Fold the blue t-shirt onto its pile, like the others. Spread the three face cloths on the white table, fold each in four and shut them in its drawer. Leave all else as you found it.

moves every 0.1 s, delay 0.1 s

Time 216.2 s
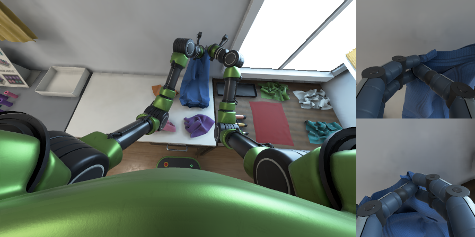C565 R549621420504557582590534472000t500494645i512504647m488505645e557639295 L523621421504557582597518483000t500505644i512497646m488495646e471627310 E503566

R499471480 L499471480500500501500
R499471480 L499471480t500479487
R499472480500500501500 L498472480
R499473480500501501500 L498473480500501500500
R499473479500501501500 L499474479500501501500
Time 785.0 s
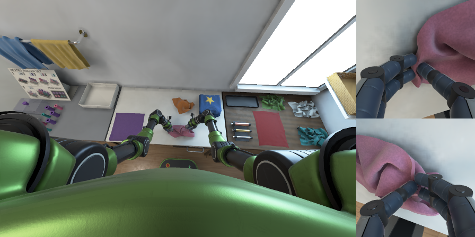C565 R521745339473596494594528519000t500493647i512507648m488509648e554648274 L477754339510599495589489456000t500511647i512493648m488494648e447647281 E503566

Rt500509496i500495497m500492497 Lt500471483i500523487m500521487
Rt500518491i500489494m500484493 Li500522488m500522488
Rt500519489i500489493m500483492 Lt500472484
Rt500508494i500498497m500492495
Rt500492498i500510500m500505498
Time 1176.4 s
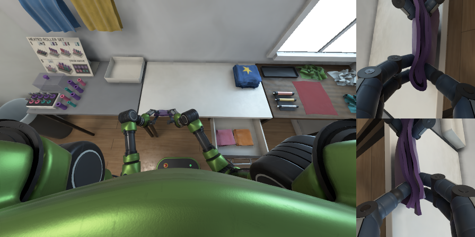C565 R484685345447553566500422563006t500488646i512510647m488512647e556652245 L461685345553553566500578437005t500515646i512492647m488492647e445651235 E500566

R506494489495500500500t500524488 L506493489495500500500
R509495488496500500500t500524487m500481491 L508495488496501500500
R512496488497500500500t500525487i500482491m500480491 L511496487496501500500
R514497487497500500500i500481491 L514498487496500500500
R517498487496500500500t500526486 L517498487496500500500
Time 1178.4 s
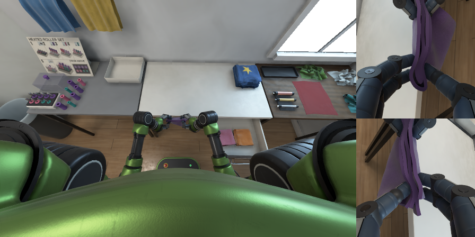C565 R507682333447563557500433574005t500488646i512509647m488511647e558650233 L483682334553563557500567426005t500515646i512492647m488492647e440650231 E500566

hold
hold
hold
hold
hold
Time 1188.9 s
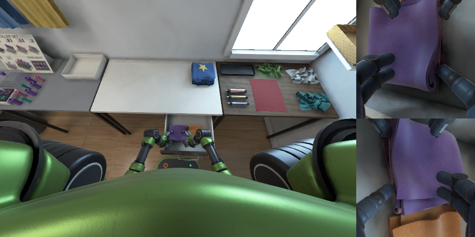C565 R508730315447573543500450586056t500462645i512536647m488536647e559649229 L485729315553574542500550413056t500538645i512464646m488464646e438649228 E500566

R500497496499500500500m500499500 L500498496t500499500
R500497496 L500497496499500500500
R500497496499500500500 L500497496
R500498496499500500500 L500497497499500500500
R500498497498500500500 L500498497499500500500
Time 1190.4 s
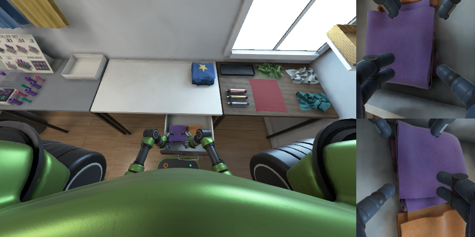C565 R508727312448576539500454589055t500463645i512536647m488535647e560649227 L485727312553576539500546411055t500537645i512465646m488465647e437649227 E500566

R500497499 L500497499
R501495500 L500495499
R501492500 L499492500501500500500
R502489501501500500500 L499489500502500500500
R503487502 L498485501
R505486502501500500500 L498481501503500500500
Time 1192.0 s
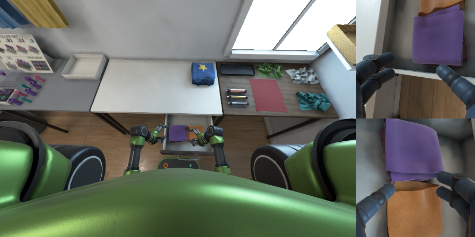C565 R523715314446573542501450587055t500463645i512536647m488535647e553647222 L473701318552568552500561421055t500537645i512465646m488465647e442646217 E500566

R521499501 L475482507503493509500
R521499501501499501500 L474483506503493509500
R519499501 L475486505503493508500
R517499500 L478490505503494506500
R513500500501500500500 L483493504502496505500
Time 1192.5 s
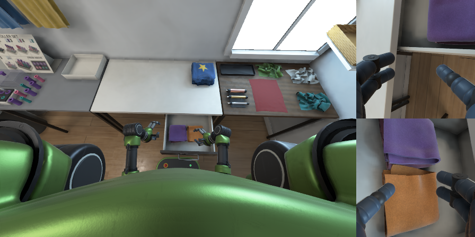C565 R532714314443571542500449586055t500463645i512536647m488535647e548648223 L461693322538570561500565424055t500537645i512465646m488465647e445645215 E500566

R509500500 L488495503501497504500
R505500500 L493497501
R502500500500500500500
hold
hold
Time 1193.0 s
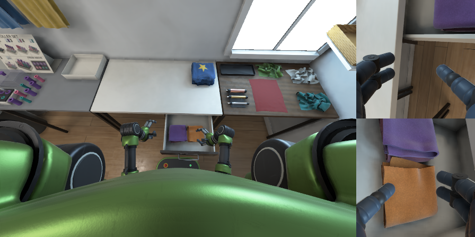C565 R536714315443570543501448586055t500463645i512536647m488535647e546648224 L456691323531571563500567425055t500537645i512465646m488465647e446645215 E500566

hold
hold
hold
R499500500
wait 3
R499498498500500499500t500504500i500496500m500496500
R498497495500501498500t500505500i500495500m500495500
R496495491500502497500t500505500i500495500m500495500
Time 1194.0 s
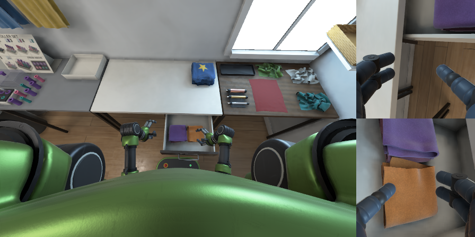C565 R536714314444571543500448586051t500465645i512534647m488533647e546648224 L456691323531571563500567425055t500537645i512465646m488465647e446645215 E500566

R495494488501503496500t500505500i500495500m500495500
R493492485501503495500t500505500i500495500m500495500
R492491483501504494500t500505500i500495500m500495500
R490491480501505493500t500505500i500495500m500495500
R489491478502505492500t500505500i500495500m500495500
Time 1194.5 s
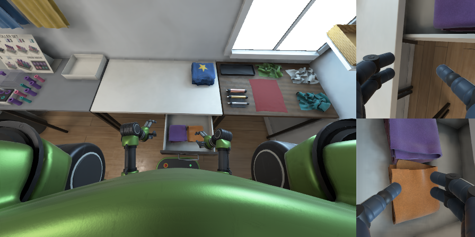C565 R533711308452574546501448585036t500473645i512527647m488526647e547645216 L456691323531571563500567425055t500537645i512465646m488465647e446645215 E500566

R489491477502505492500t500505500i500495500m500495500
R489493476502505491500t500505500i500495500m500495500
R489496477501506491500t500505500i500495500m500495500
R489498477501506491500t500505500i500495500m500495500
R489499477502506492500t500505500i500495500m500495500
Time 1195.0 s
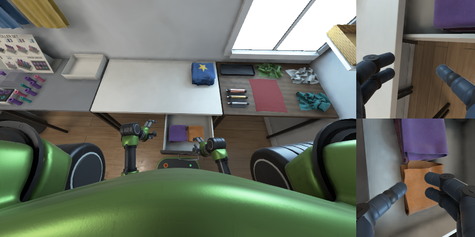C565 R529708298467579551500446584022t500480645i512519647m488519647e560638202 L456691323531571563500567425055t500537645i512465646m488465647e446645215 E500566

R489499477502506492500t500505500i500495500m500495500
R489500477502507492500t500505500i500495500m500495500
R489500478502507492500t500505500i500495500m500494500
R489501478501507492500t500505500i500495500m500494500
R489501479501506492500t500505500i500495500m500494500
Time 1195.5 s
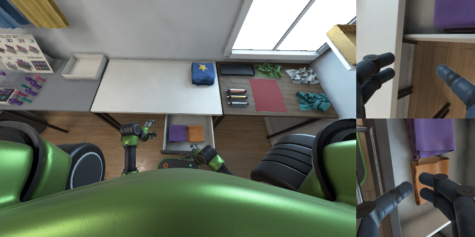C565 R524708288483581556501443582007t500488645i512512647m488511647e588634208 L456691323531571563500567425055t500537645i512465646m488465647e446645215 E500566

R490501479501506492500t500505500i500495500m500494500
R491501480501506492500t500505500i500495500
R491503481502506493500t500502499i500498499m500497499
R491506482502505494500t500510495i500492496m500492496
R493515483502503497500t500518490i500486493m500485492
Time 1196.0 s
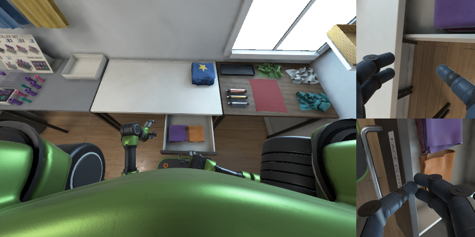C565 R520709279499580559502441580000t500494645i512506646m488505647e602637233 L456691323531571563500567425055t500537645i512465646m488465647e446645215 E500566

R494523485502501499500t500519489i500485493m500484492
R496527490503500500500t500511495i500491497m500490496
R498526495503500500500t500503499i500497500m500495499
R499525499503500500500t500498501i500501501m500500501
R500522501
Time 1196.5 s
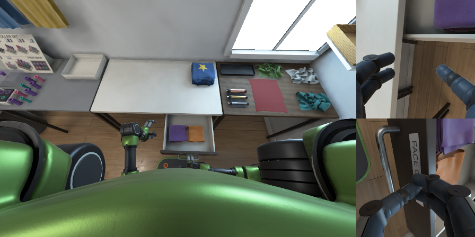C565 R518719275502578563502437578000t500497644i512504646m488503646e600639247 L456691323531571563500567425055t500537645i512465646m488465647e446645215 E500566

R500519502502500500500m500500499
R500516502m500499499
R500512502502499500500
R500509502
hold
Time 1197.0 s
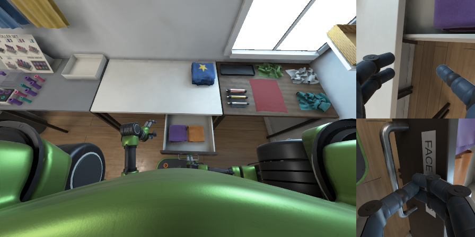C565 R518727276502575566502434575000t500496644i512504646m488504646e597641248 L456691323531571563500567425055t500537645i512465646m488465647e446645215 E500566

R499502501
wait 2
Ri500499499
hold
R500500501
R500500503i500499500
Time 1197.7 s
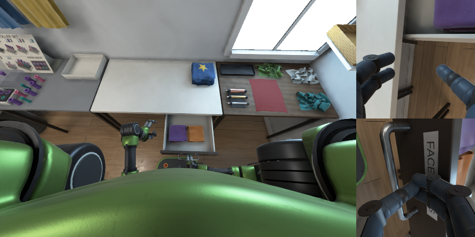C565 R518728276501575566502434575000t500496644i512504646m488504646e597641248 L456691323531571563500567425055t500537645i512465646m488465647e446645215 E500566

R500500505
R500500507501501500500
R500500509
R500500511502500500500
R501500513
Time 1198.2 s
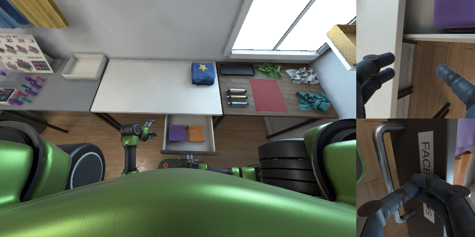C565 R518728279502575566502434575000t500495644i512503646m488503646e596641245 L456691323531571563500567425055t500537645i512465646m488465647e446645215 E500566

R501500515502500500500
R500500517502500500500
R500500519502500500500
R500500521502500500500
R500500522503500500500
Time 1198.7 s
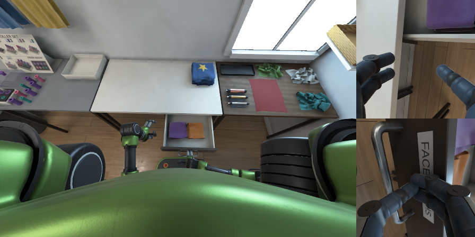C565 R518728286501573569502431573000t500495644i512503646m488502646e594642240 L456691323531571563500567425055t500537645i512465646m488465647e446645215 E500566

R500500523i500501500
R500500523503500500500
R500500524
R500500523503500500500
R500499523503500500500
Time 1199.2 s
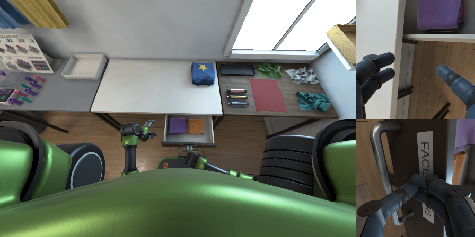C565 R519728296501570571502429570000t500495644i512503645m488502646e589643233 L456691323531571563500567425055t500537645i512465646m488465647e446645215 E500566

R500499523503500500500
R500499523503500500500m500501500
R500500524t500501499
R500500524503500500500
R500499524503500499500
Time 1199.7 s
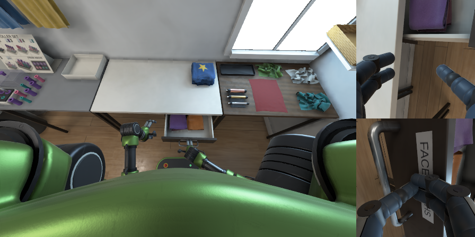C565 R519729306501567574502426567000t500495644i512503645m488502646e583645229 L456691323531571563500567425055t500537645i512465646m488465647e446645215 E500566

R500499523503500499500
R500499523503500500500
R500499523
R500499524502500500500
R500499524503500500500
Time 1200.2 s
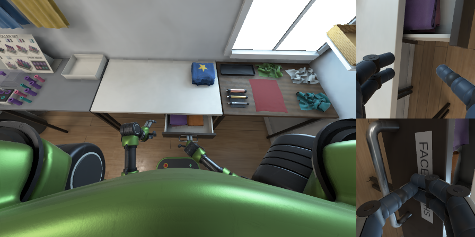C565 R519729316502564577501423564000t500494644i512502645m488502646e576646229 L456691323531571563500567425055t500537645i512465646m488465647e446645215 E500566

R500499524503500500500
R499499524503500500500
R499499523
R499499523502500500500
R500499524503500500500
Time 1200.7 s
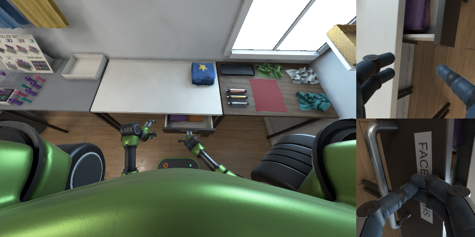C565 R520729325502561579501421561000t500494644i512502645m488502646e570648230 L456691323531571563500567425055t500537645i512465646m488465647e446645215 E500566

R500499524503500500500
R500499524503500500500
R500499523502500500500m500502500
R500499524502500500500
R500499524503500500500t500501500
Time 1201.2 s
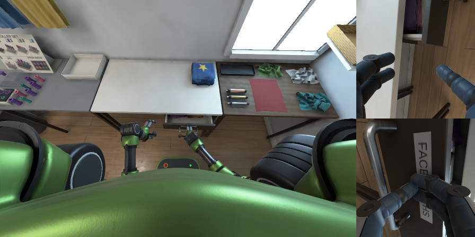C565 R520729335502558581501419558000t500494644i512502645m488502645e565650234 L456691323531571563500567425055t500537645i512465646m488465647e446645215 E500566

R499499524m500502501
R499499523503500500500i500502501
R499499521
R500499520502500500500
R500498518502500500500
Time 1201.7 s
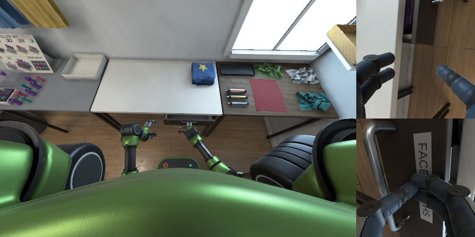C565 R520729345502556583501417556000t500494644i512503645m488502645e560651239 L456691323531571563500567425055t500537645i512465646m488465647e446645215 E500566

R500498516502500500500
R500499514502500500500
R500499513502500500500
R499499511
R499499509
